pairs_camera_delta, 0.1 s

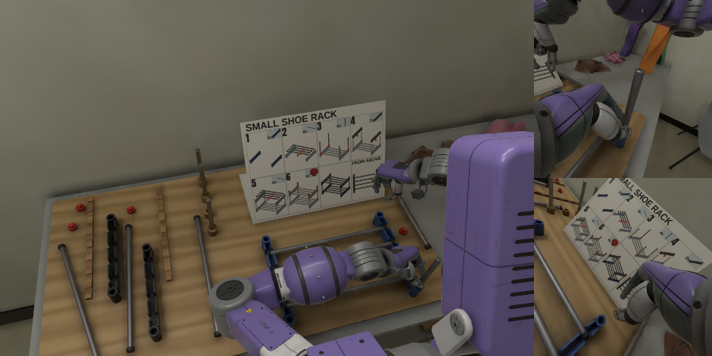R 319 43 1076, -3 63 78, -64 -60 47, 11, tips 15 28 124, 15 65 126, 7 43 74, -10 40 66. L 380 252 965, 56 73 38, -50 67 -55, 1, tips 16 -36 125, 16 -59 126, 7 -45 66, -10 -40 59. Base. Camera 982, 3 -63 -77

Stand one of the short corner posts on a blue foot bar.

R: position x=+0 y=+0 z=+0 rotation rx=-0.1 ry=+0.1 rz=+0.0 grip=-1 thumb thumb_x=+0 thumb_y=+0 thumb_z=+0 index index_x=+0 index_y=+0 index_z=+0 middle middle_x=+0 middle_y=+0 middle_z=+0 ring ring_x=+0 ring_y=+0 ring_z=+0 | L: position x=+0 y=+3 z=+4 grip=-1 thumb thumb_x=+1 thumb_y=-7 thumb_z=-2 index index_x=+1 index_y=+7 index_z=-2 middle middle_x=+0 middle_y=+1 middle_z=+0 ring ring_x=+0 ring_y=+0 ring_z=+0
